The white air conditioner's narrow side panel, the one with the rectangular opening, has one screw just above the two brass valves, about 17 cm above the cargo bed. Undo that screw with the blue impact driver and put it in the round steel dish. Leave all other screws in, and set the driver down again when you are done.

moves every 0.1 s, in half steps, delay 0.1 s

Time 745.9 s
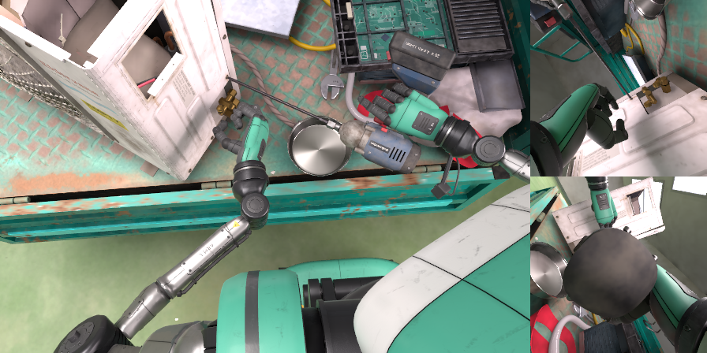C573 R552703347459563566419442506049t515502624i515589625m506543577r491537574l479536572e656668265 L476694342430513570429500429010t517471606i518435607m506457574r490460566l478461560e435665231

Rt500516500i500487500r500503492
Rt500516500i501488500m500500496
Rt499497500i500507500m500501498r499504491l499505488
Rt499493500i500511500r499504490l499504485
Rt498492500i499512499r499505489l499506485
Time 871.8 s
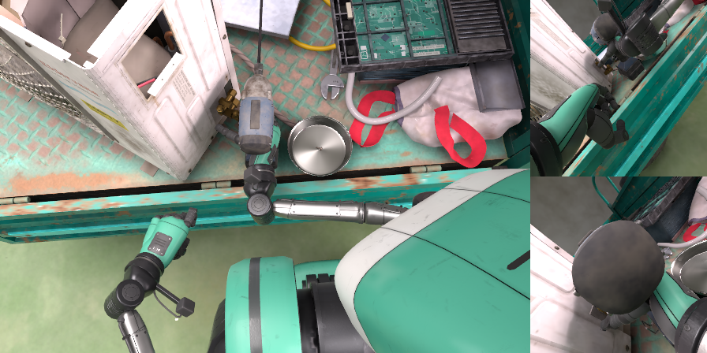C573 R481712350436514576576498564079t516488623i519605624m504559612r489546602l479538585e572694286 L453726288512595529465531412012t517473606i517433608m506457574r490460566l479461560e476680182

Rr502531503l495545501
Rm500507499r502516498l501520494
Rm500502500r501509498l502509495
Rt500502501m500501500
hold
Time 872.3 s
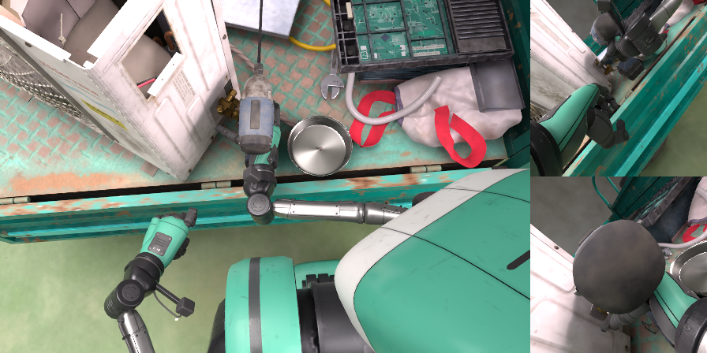C573 R481712350437514576577498564096t515487622i521606624m504606625r488605622l472600604e572694286 L453726289512595529465531412012t517473606i517433608m506457574r490460566l479461560e476680182

hold
R507498496498500501500t500503500
R516498487498498501500
R528498479500496500500
R535496471500492500500t499502500
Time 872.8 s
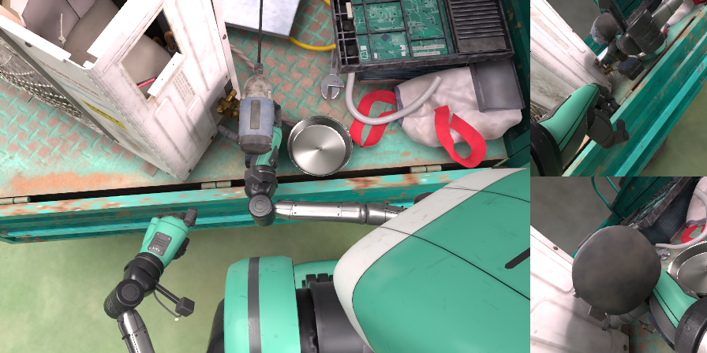C573 R482712348437515576577499564096t515489623i521606624m504606625r488607621l473601604e574695286 L453726289512595529465531412012t517473606i517433608m506457574r490460566l479461560e476680182

R545496460501490502500t500499501e569520508
R555498454501486502500t500498500e583518510
R564498459501478502500e601514514
R569496468501472502500t500499500e614504517
R570494474501470502500e619492518
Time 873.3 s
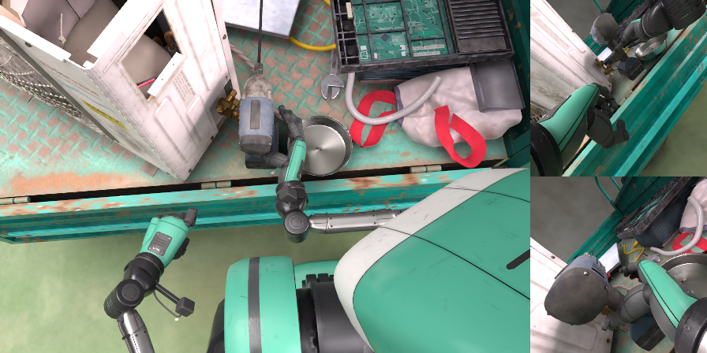C573 R495712338428515568569499573096t515488623i521606624m504606625r488607621l473601604e594700288 L453726289512595529465531412012t517473606i517433608m506457574r490460566l479461560e476679182

R570490478501470502500e616480517
R570478487500478500500e606472514
R566464498500486500500e588468510
R555462506e566472507
R542466508
